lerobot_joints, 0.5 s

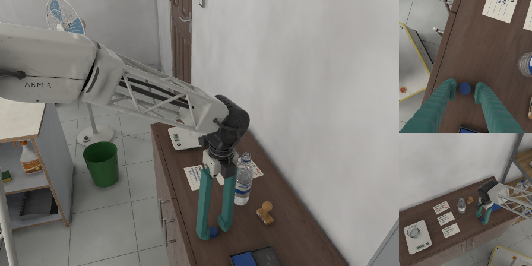R joints 29 6 118 0 57 -85, 559 -276 37, -1 1 -100, 83 -56 -1, 47. Torso joints 190. Camera 23 -495 829, 71 37 -59, 48 -88 2
{"j1.pos": 29.1, "j2.pos": 5.8, "j3.pos": 117.5, "j4.pos": 0.2, "j5.pos": 57.1, "j6.pos": -85.2, "grip.pos": 25, "t1.pos": 190.2}

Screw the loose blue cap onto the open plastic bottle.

{"j1.pos": 29.0, "j2.pos": 6.1, "j3.pos": 118.9, "j4.pos": 0.0, "j5.pos": 54.9, "j6.pos": -85.0, "grip.pos": 25, "t1.pos": 190.2}
